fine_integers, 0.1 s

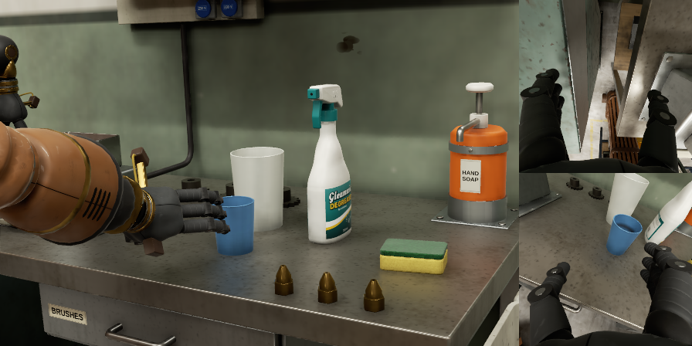R 470 -401 77, 89 19 -41, 33 -89 31, 111, tips 0 -65 145, 23 64 147, 0 64 147, -23 64 147. L 699 237 99, 0 0 -100, 0 -100 0, 126, tips 0 76 145, 23 -74 147, 0 -74 147, -23 -74 147. Camera -369 -1052 387, 84 51 -21, 51 -86 -4
46968,-40149,7748,24818,7105,16597,11129,0,-6524,14524,2303,6376,14679,0,6376,14679,-2303,6376,14679,69887,23685,9864,-31413,-18,6,12610,0,7576,14485,2303,-7410,14652,0,-7410,14652,-2303,-7410,14652

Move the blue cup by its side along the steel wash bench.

46840,-39825,7298,25566,3349,16390,11190,0,-6546,14544,2303,6438,14707,0,6438,14707,-2303,6439,14707,69906,23683,9846,-31416,-18,0,12610,0,7576,14485,2303,-7410,14652,0,-7410,14652,-2303,-7410,14652
